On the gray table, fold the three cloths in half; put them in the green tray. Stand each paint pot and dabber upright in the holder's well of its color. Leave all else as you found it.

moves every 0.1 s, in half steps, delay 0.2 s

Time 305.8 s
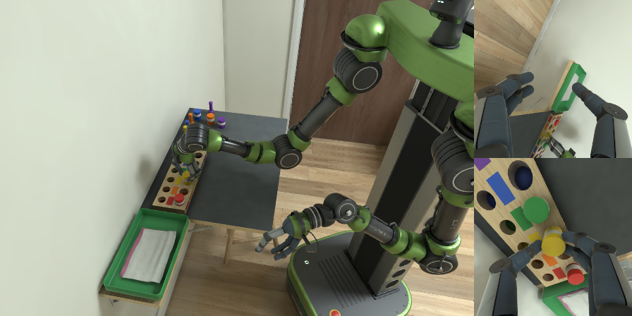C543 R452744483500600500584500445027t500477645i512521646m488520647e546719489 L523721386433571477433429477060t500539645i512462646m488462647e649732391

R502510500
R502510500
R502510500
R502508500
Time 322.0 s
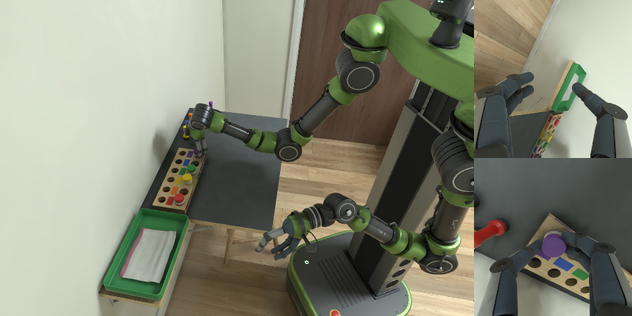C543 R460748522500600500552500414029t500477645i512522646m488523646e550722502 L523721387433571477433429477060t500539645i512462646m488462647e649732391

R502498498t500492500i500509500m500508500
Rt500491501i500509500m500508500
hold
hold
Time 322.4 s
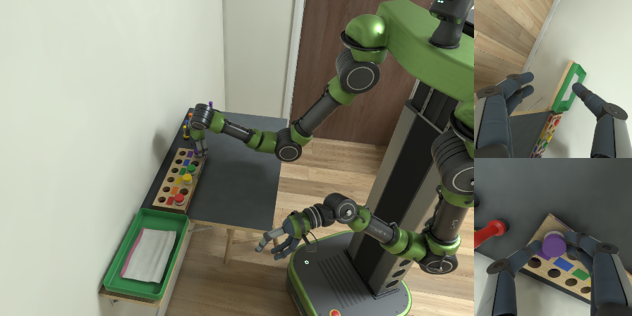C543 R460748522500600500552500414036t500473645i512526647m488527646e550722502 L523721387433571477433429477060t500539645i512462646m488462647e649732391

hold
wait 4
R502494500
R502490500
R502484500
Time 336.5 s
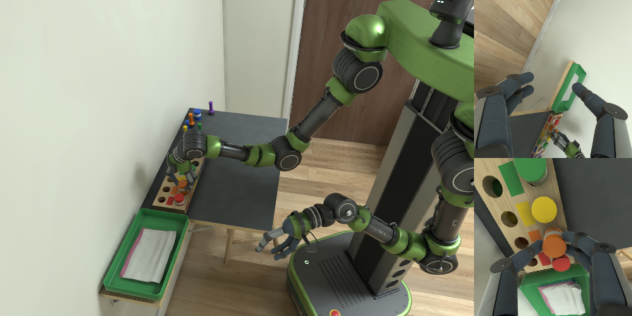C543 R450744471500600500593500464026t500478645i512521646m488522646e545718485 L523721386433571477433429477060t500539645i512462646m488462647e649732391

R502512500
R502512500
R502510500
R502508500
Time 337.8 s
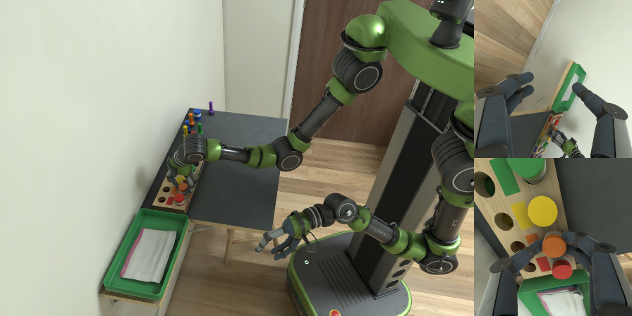C543 R450748471500600500593500464028t500477645i512522646m488522646e546718486 L523721386433571477433429477060t500539645i512462646m488462647e649732391

Rt500496500i500504500m500504500
Rt500492500i500508500m500508500
hold
R502500500
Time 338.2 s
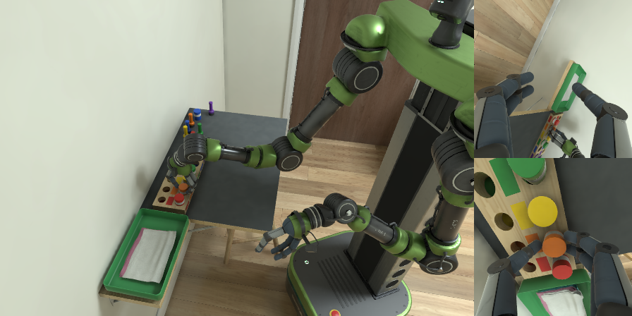C543 R450748471500600500593500464035t500474645i512525646m488526646e546718486 L523721386433571477433429477060t500539645i512462646m488462647e649732391

hold
Rt500499500
hold
R502498500
hold
R502496500
R502492500
R502488500
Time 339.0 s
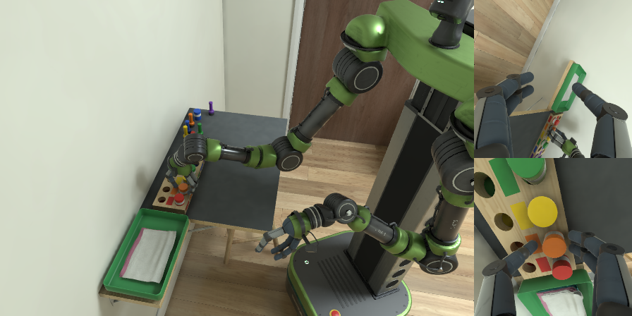C543 R450748471500600500593500464047t500467645i512532646m488532646e546718486 L523721386433571477433429477060t500539645i512462646m488462647e649732391

R502480500
R502476500
R502470500
R502468500
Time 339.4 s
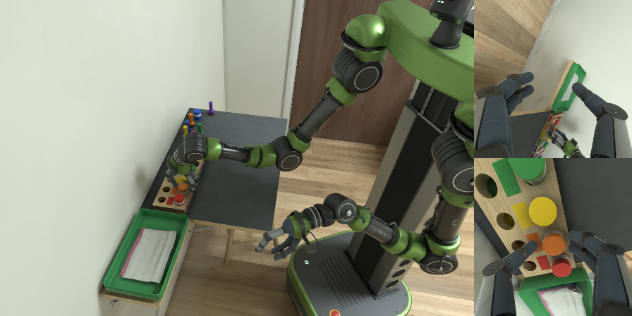C543 R450746471500600500593500464047t500467645i512532646m488532646e545718486 L523721386433571477433429477060t500539645i512462646m488462647e649732391

R502474500
hold
hold
hold
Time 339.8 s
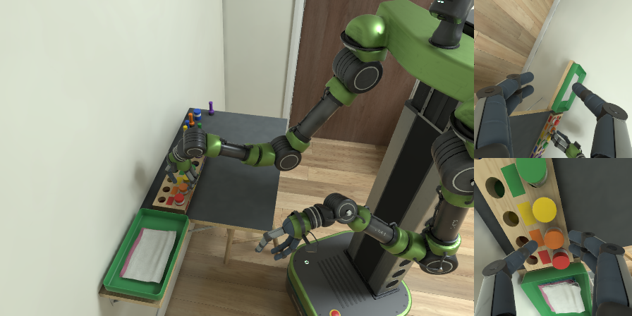C543 R450742471500600500593500464047t500467645i512532646m488532646e544717485 L523721386433571477433429477060t500539645i512462646m488462647e649732391

hold
R503494507
R505490515500504500500
R506486528500506500500
R508484537500508500500
R510480547500510500500
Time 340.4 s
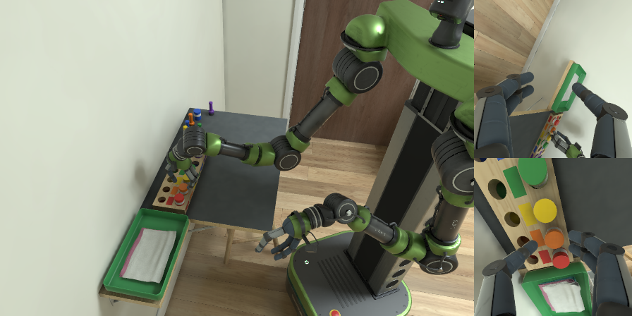C543 R450741473500600500593500463047t500467645i512532646m488532646e544717486 L523721386433571477433429477060t500539645i512462646m488462647e649732391

R510478556500510500500
R512478566500512500500
R513482577500514500500
R515486588500520500500
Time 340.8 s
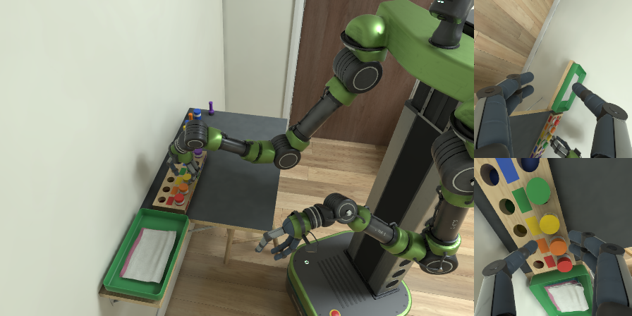C543 R451738479500600500591500459047t500467645i512532646m488532646e545718488 L523721386433571477433429477060t500539645i512462646m488462647e649732391

R513488597500522500500
R511490603502524500500
R508490609502524500500
R508492610500524500500
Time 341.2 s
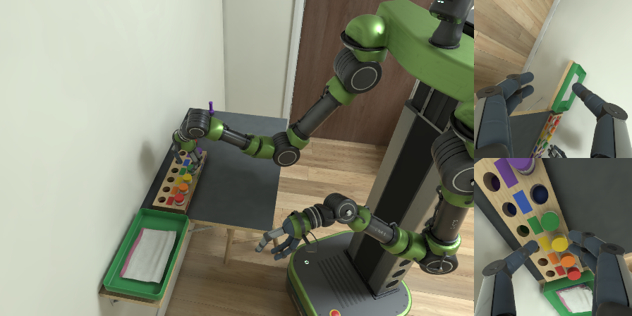C543 R453736493500600500587500450047t500467645i512532646m488532646e545719493 L523721386433571477433429477060t500539645i512462646m488462647e649732391

R506492610500522500500
R506492610500522500500
R504494610502520500500
R503494612502522500500
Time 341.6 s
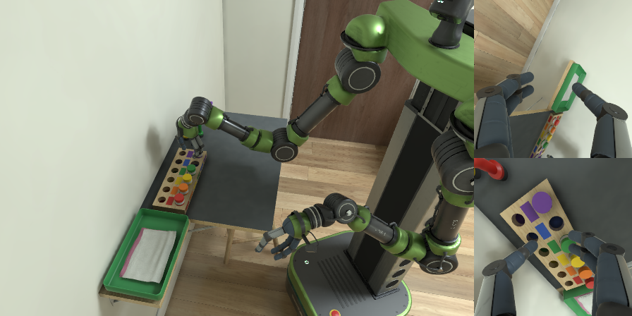C543 R454735513500600500578500438047t500467645i512532646m488532646e545718501 L523721387433571477433429477060t500539645i512462646m488462647e649732391

R501494611502522500500
R501494611500522500500
R501496611500522500500
R501498611500520500500
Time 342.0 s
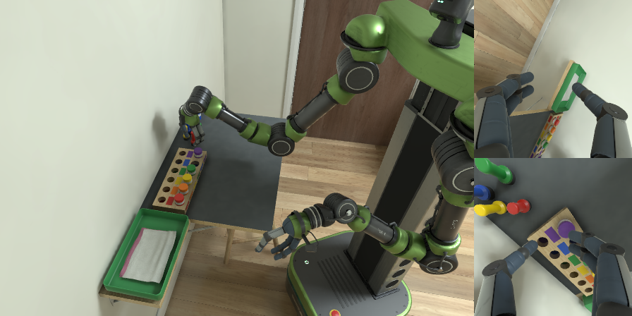C543 R454734531500600500570500429047t500467645i512532646m488532646e543717508 L523721387433571477433429477060t500539645i512462646m488462647e649732391

R501496611502518500500
R501496611502516500500
R500496609502514500500
R498498608500514500500
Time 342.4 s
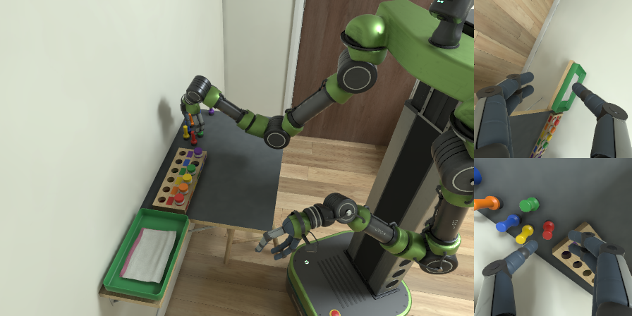C543 R454734549500600500562500421047t500467645i512532646m488532646e540714515 L523721387433571477433429477060t500539645i512462646m488462647e649732391

R498498606500512500500
R497498602500512500500
R496498598502512502500
R498498592502512502500
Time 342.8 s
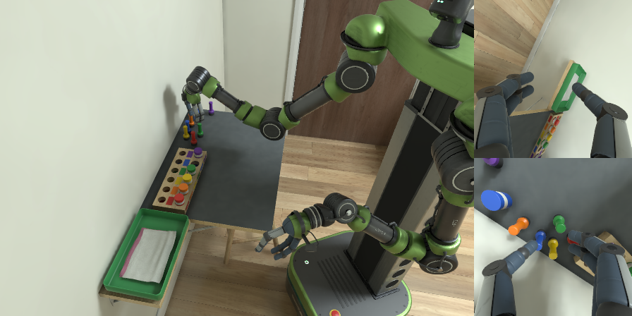C543 R453734567501600500556499417047t500467645i512532646m488532646e537709523 L523721387433571477433429477060t500539645i512462646m488462647e649732391

R499500586502512502500
R499504576502510500500
R499512566
R500520555502504500500
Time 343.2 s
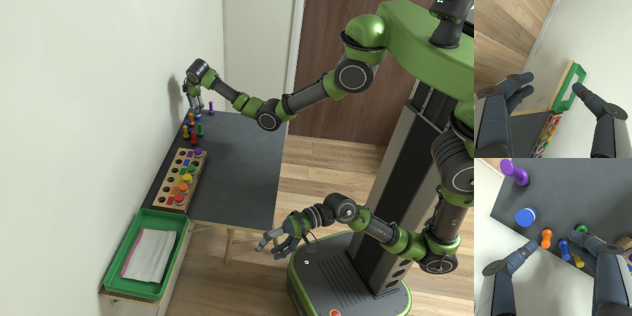C543 R453734581500600500551500414047t500467645i512532646m488532646e535705529 L523721387433571477433429477060t500539645i512462646m488462647e649732391

R500526545
R502528535
R502528529
R501526521500502500500
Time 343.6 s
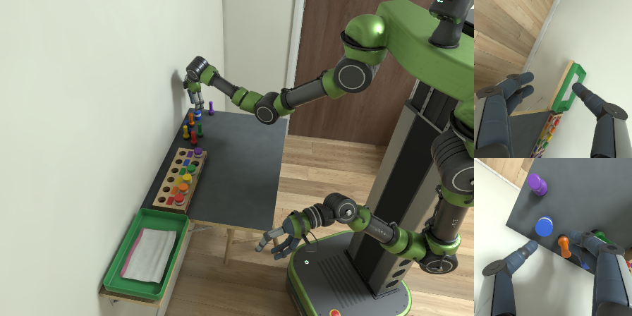C543 R452738591500600500548500412047t500467645i512532646m488532646e534701534 L523721387433571477433429477060t500539645i512462646m488462647e649732391

R500520516
hold
R503504505
hold
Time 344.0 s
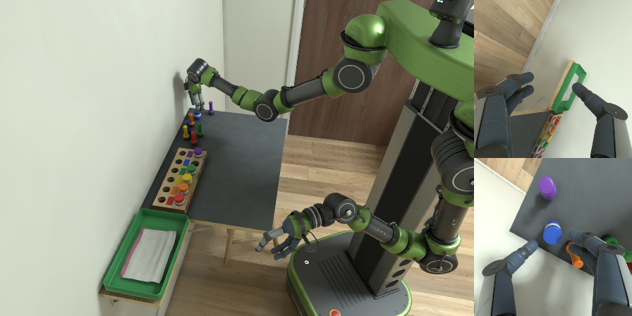C543 R452742595501600500547500412047t500467645i512532646m488532646e533699536 L523721387433571477433429477060t500539645i512462646m488462647e649732391

hold
hold
R502500498
R503504497
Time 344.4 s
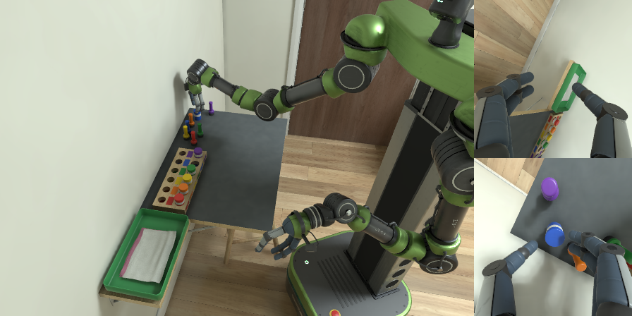C543 R452743596500600500547500412047t500467645i512532646m488532646e534700536 L523721387433571477433429477060t500539645i512462646m488462647e649732391

R505510497
R505516497
R505520497
R504522499
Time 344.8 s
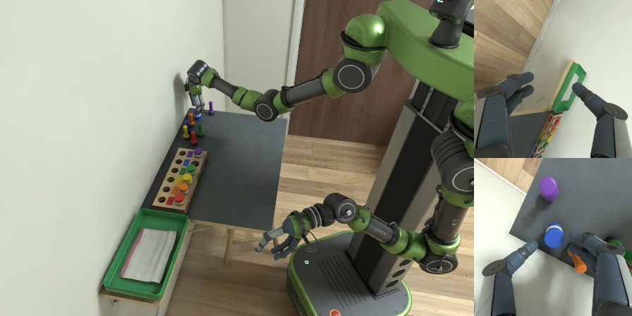C543 R452745595500600500547500412047t500467645i512532646m488532646e534700536 L523721387433571477433429477060t500539645i512462646m488462647e649732391

R504520499
R502516498
R502512498
R502510498
